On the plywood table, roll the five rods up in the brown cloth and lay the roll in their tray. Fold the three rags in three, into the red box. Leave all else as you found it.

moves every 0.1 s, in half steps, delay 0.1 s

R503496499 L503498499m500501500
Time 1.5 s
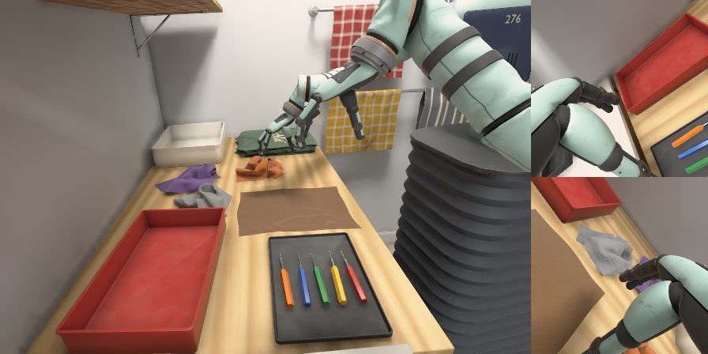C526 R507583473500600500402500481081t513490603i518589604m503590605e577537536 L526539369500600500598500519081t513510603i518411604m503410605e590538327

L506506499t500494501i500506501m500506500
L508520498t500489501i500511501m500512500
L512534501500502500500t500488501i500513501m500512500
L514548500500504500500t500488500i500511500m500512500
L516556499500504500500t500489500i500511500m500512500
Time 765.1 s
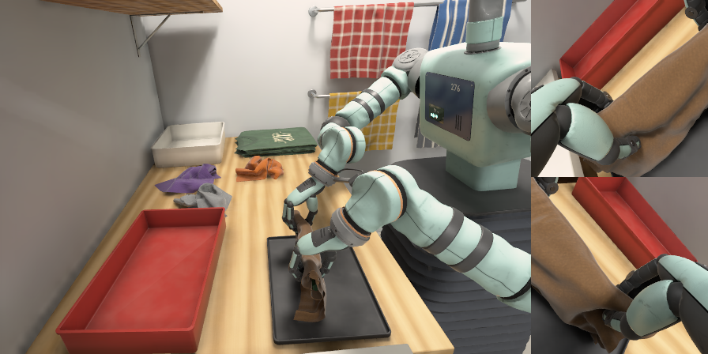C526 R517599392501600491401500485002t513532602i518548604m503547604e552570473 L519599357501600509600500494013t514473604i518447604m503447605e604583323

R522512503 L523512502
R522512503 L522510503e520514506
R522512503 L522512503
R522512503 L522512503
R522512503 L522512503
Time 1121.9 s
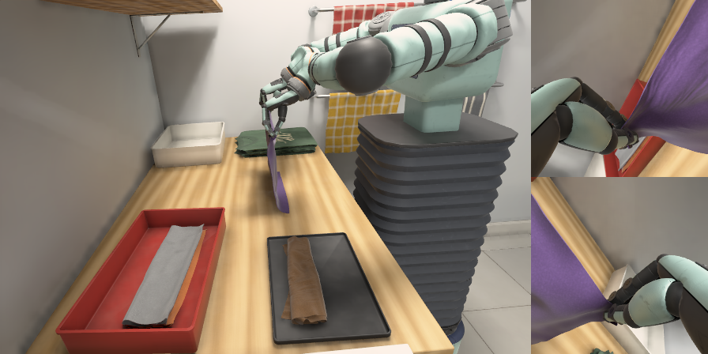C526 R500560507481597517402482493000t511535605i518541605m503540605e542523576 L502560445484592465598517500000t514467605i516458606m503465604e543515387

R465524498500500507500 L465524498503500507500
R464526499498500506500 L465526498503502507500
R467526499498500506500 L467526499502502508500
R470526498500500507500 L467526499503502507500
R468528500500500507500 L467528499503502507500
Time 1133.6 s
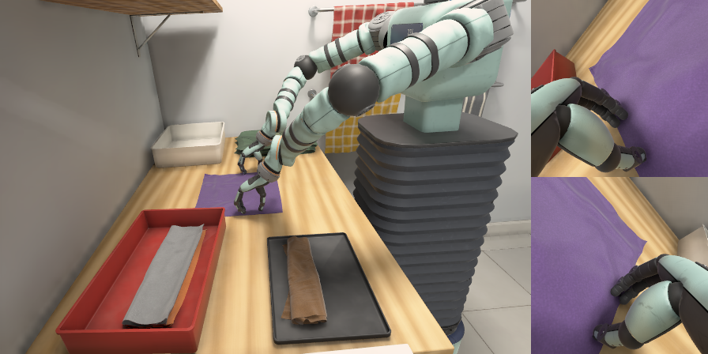C526 R484615511500600500400500497037t512515605i518564606m503564605e541532567 L487615444500600500600500503036t513485604i518436606m504437605e542525395

L502502501
R503498499 L503500499
hold
Lm500499500
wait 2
R500498500t500506500i500493500m500495500 Lt500495500i500505500m500504500
R500500500 L503502499
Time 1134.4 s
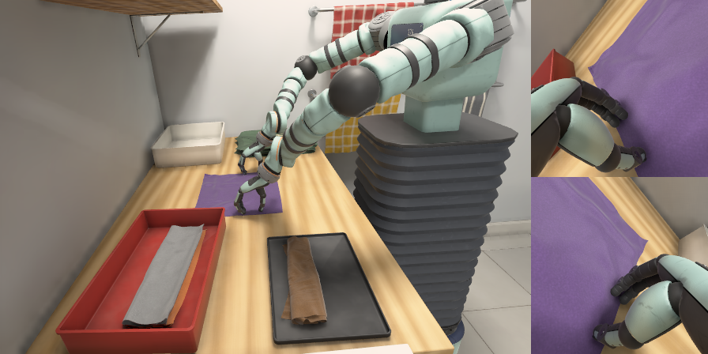C526 R484616511500600500400500497037t512515605i518564606m503564605e541533566 L486616444500600500600500503036t513485604i518436605m504436605e542526395

R503500499t500506500i500493500m500495500 Lt500495500i500506500m500504500
Rt500505500i500492500m500495500 Lt500496500i500506500m500504500
R502502501t500505500i500492499m500495500 L502504501t500496500i500506500m500504500
Rt500505500i500492499m500495500 Lt500496500i500506500m500504501
Rt500505500i500493500m500495500 Lt500495500i500506500m500504501
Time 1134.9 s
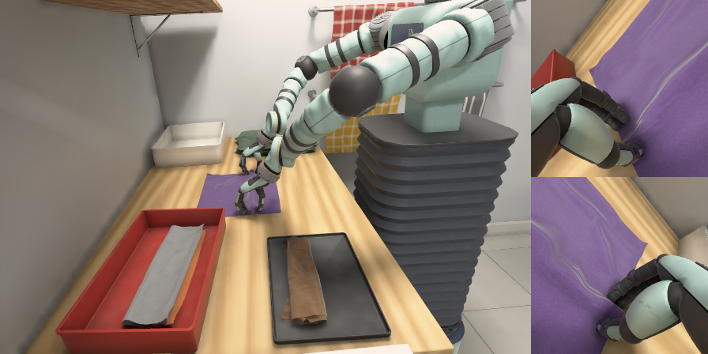C526 R484616511499600500400499497020t512522605i518554606m503556605e541533566 L486616444500600500600500503024t513480605i518443606m504443605e542526395

Rt500505500i500495500m500495500 Lt500495500i500507500m500505500
Rt500506500i499494500m500495500 Lt500495500i500507500m500506500
R503504499t500507500i499493499m500495500 L504504501t500495500i500507500m500506500
Rt500503499i500492499m500495500 Lt500495500i500508499m500505500
R502504501i500497499m500494500 Lt500495500i500508499m500506500
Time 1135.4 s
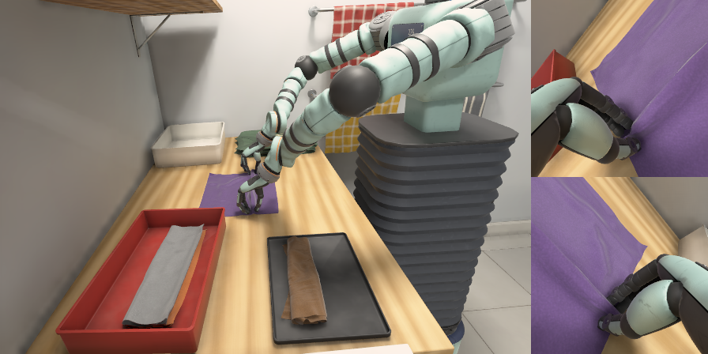C526 R484616511500600500400500497010t512526606i518547607m503548605e541533566 L486616444500600500600500503010t513473605i518451606m504450606e542526395

Rt501502499m500494500 Lt500494500i500508498m500505500
R502502501i499498499m500494500 Lt500494500i500507498m500505500
Rt502504499i500498499 Lt500498499m500505500
Rt502512497i499490496m501498498 L501502498i499502499m500506500
Rt503520494i498486494m501497497 Lt501489497i499507498m500502499
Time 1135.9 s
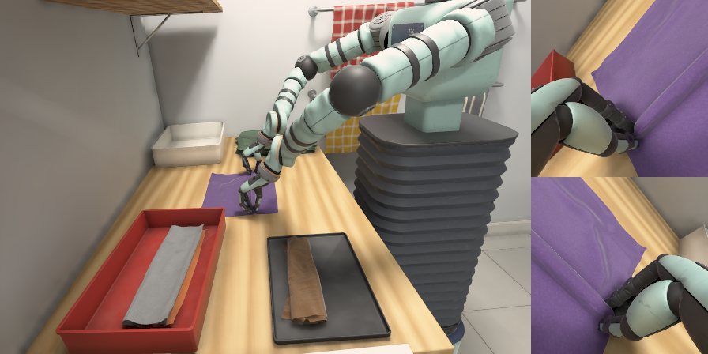C526 R484616511500600500400500497006t511524605i518544606m503540606e541533566 L487616444500600500600500503001t512471606i518456606m504458606e542526395

R502504501t504524492i498484493m501496497 L503502499t502481494i498511495m500503497
R502502501 Lt502475491i498515494m500504496
hold
hold
L501502498
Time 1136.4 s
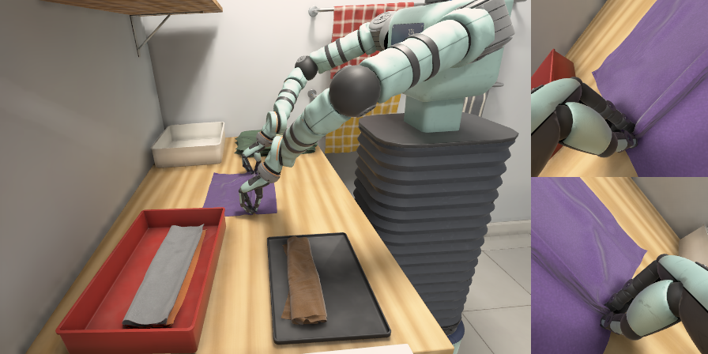C526 R484616511500600500400500497000t511528604i517538604m504541605e541533566 L487616444500600500600500503000t512468605i518458606m503460605e542526395

R502504501 Lt503478491
L501504498
Lm502506497
hold
hold
hold
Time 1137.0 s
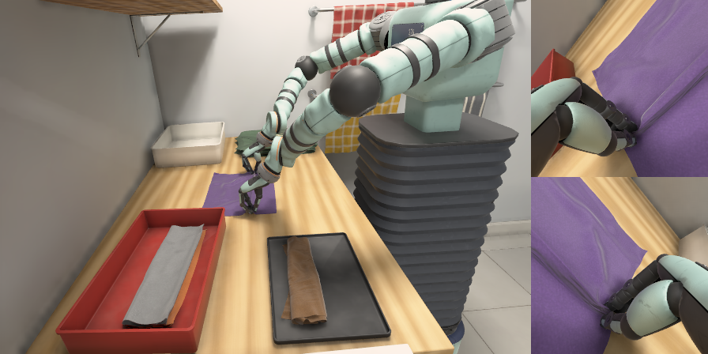C526 R484616511500600500400500497000t511528604i517538604m505541605e541533566 L487616444500600500600500503000t512467605i519458605m504459605e542526395

L501502498
R502502501
hold
hold
R502504501 L503504499
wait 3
R500492500 L500492500
R500480500501498503500 L500480500502498501500
R500464500 L500464500501498503500
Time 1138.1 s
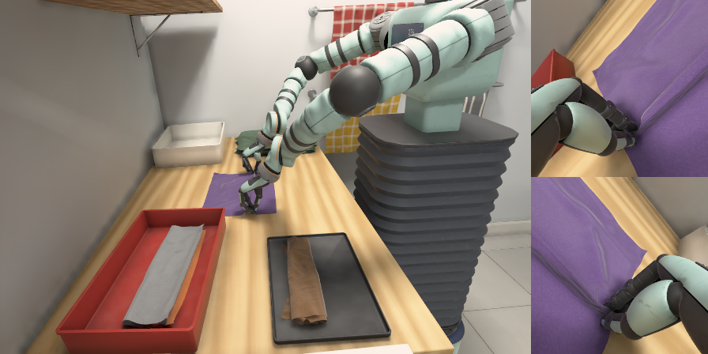C526 R484615511500600500400500497000t511528604i517538604m505541605e541533566 L486615444500600500600500503000t512467605i519458605m504459605e542526395

R500454500499500504500 L501454498499500504500
R500452500499500504500 L501452498499500504500
R499452502501498503500 L498452499501500506500
R496452502501498506500 L497452501501500506500e496468492
R496454499e494472505 L496454499499500504500e495470497
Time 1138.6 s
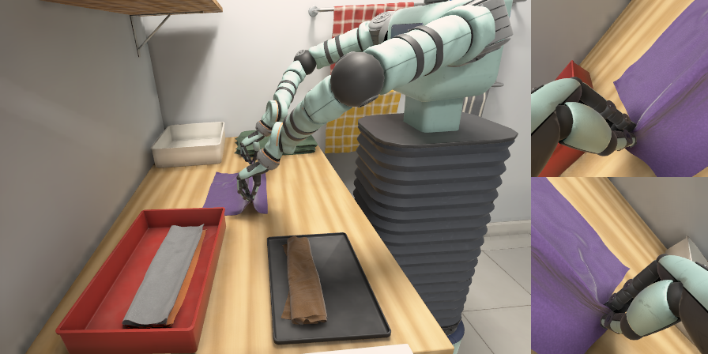C526 R483604511496600500400496496000t511528604i517538604m505541605e540527571 L486604444496600500600504504000t512467605i519458605m504459605e542520391

R494454498499500504500e492472504 L493454500499498504500e499474494
R494452498500500507500 L493452500498498506500
R494452501 L496454499498500506500
R493452500499500504500 L494452498501500506500
R493454500500500507500 L493452500501500506500
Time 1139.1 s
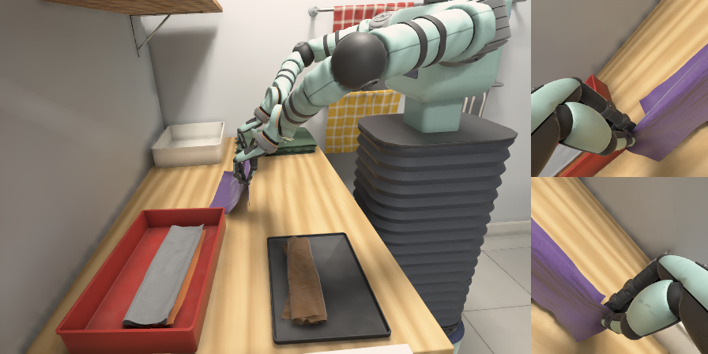C526 R480592511491600500400491495000t511528604i517538604m505541605e539520573 L483592444491600499599509505000t512467605i519458605m504459605e542512388

R493454500500500507500 L493452500498500506500
R493454500501500506500 L494454498498500506500
R494452501501500506500e496474502 L493454500501500506500e501472498
R496452499498500506500e498474503 L493454500501500506500
R496454499498500506500e499478504 L496454499498502506500
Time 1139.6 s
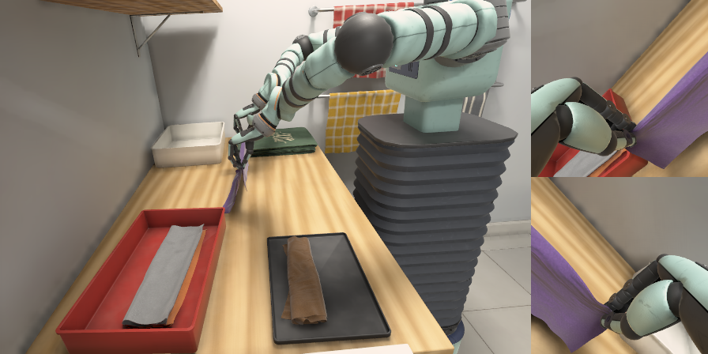C526 R478578510484599500401484495000t511528604i517538604m505541605e539513576 L480578444485599500599515505000t512467605i519458605m504459605e542503386

R496452499500502507500 L496452499498502506500
R496452499501502506500 L494452498500500507500
R496454499501500506500 L496454499501500506500
R497454501498500506500 L496452499501500506500
R497452501500500507500 L494452498500500507500
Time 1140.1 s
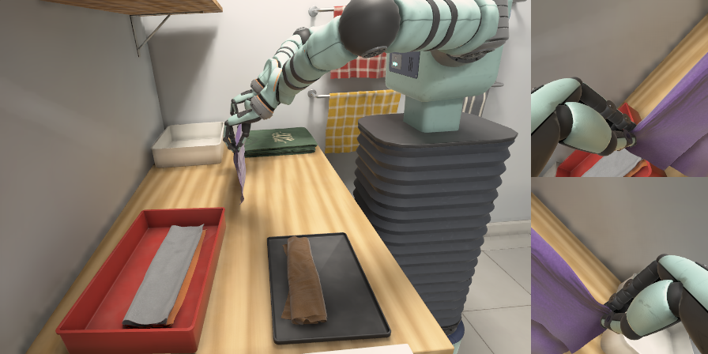C526 R476567510479598500402479496000t511528604i517538604m505541605e539508577 L478567444480598500598520504000t512467605i519458605m504459605e543498384

R497454501501500506500 L494456501498502506500
R497464501499500504500 L497464501499500504500
R498474499 L498474499501500503500
R500484500
L500494500499500502500
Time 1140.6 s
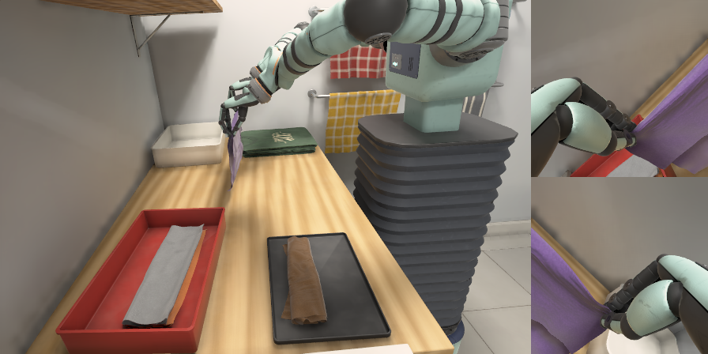C526 R474557510475597499403475496000t511528604i517538604m505541605e540504578 L476557443475597500597525503000t512467605i519458605m504459605e545493383

R503498499 L503496499
hold
hold
hold
hold
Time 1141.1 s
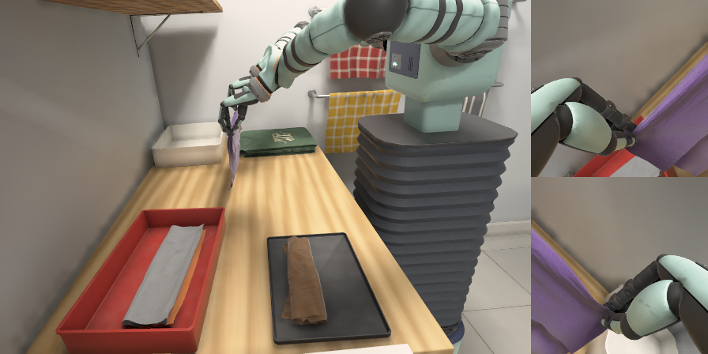C526 R474556510475597499403475496000t511528604i517538604m505541605e540503578 L476556443474597499597526503000t512467605i519458605m504459605e545493383

hold
hold
hold
hold
B500506500
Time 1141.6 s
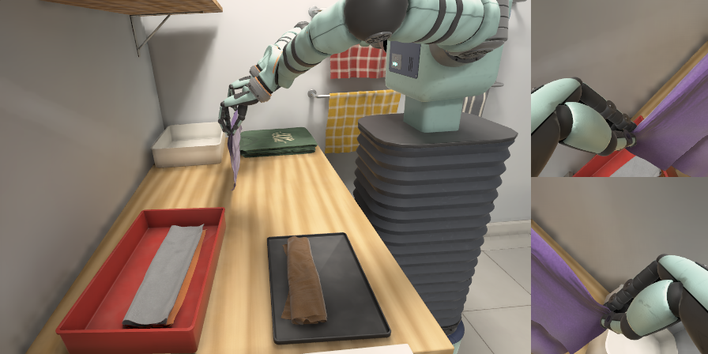C526 R474556510475597499403475496000t511528604i517538604m505541605e540503578 L476556443474597499597526503000t512467605i519458605m504459605e545493383

B500519500
B501532500
B501543500
B501552500
R503496492502502501500 B501558500
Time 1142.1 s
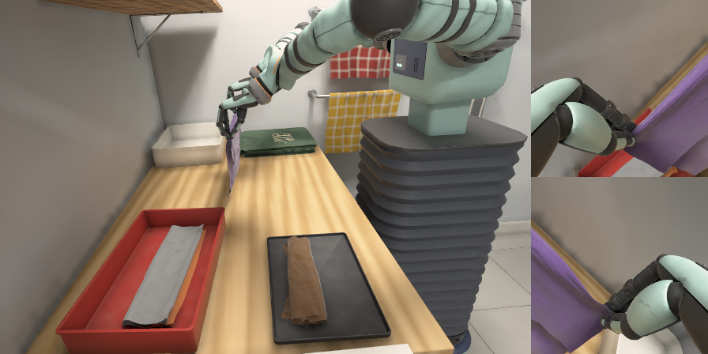C526 R474556498475597499403475496000t511528604i517538604m505541605e539503564 L476556431474597499597526503000t512467605i519458605m504459605e545493369

B501559500
B501556499
B501551499
L502496508 B501543500
B500531500
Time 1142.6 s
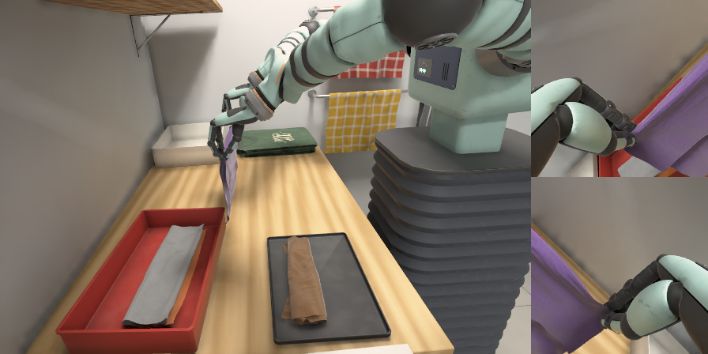C526 R475556466474597500403474497000t511528604i517538604m505541605e540503534 L477556399474597500597526503000t512467605i519458605m504459605e545493339

B500518500
hold
hold
B500500500
R501496498 B500502500
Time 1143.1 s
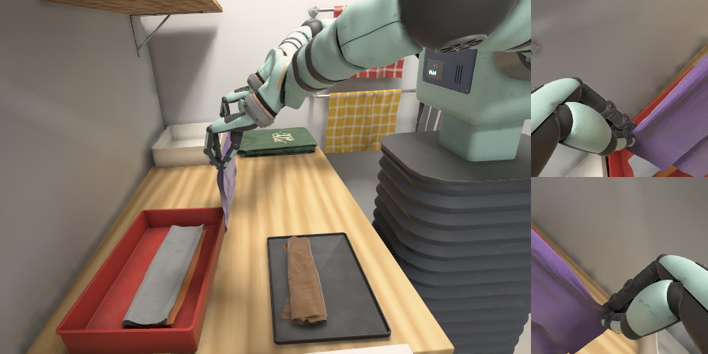C526 R475556457474597500403474497000t511528604i517538604m505541605e541503525 L477556391474597499597526503000t512467605i519458605m504459605e545493330

B500503500
B500504500
B500506500
B500506500
B500506500
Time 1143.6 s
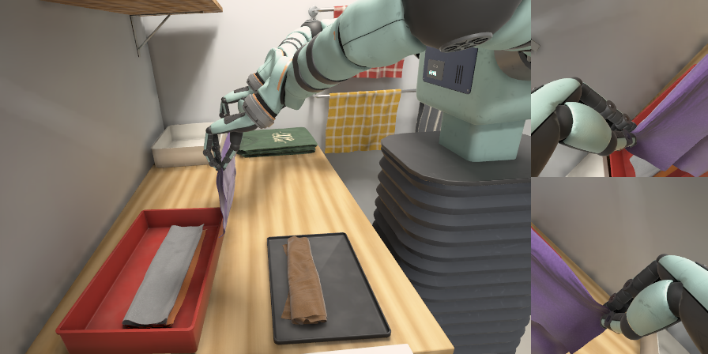C526 R475556455474597500403474497000t511528604i517538604m505541605e540503522 L477556388474597499597526503000t512467605i519458605m504459605e545493328

B500507500
B500508500
B500509500
B500509500
B500509500
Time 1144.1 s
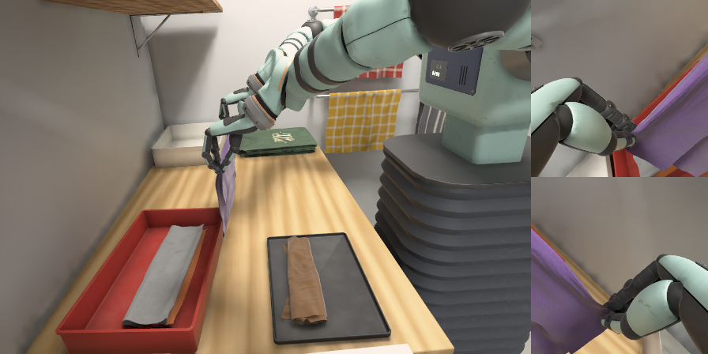C526 R475556451474597500403474497000t511528604i517538604m505541605e541503518 L477556384474597499597526503000t512467605i519458605m504459605e545493324

B501510500
B501510500
B500510500
B500511500
B500511500
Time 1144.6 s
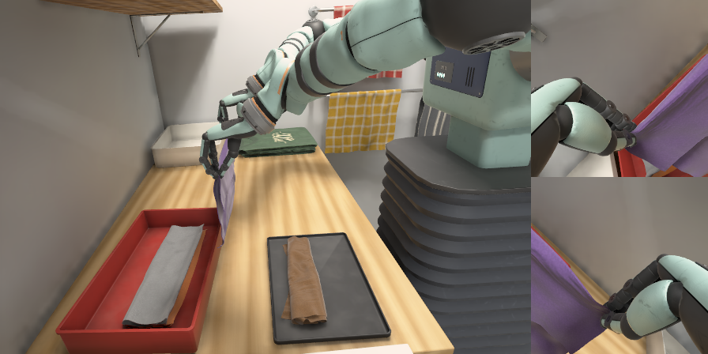C526 R475556446475597500403475497000t511528604i517538604m505541605e540503513 L477556379474597499597526503000t512467605i519458605m504459605e545493318

B500510500
B500510500
B500510500
B500510500
B500510500
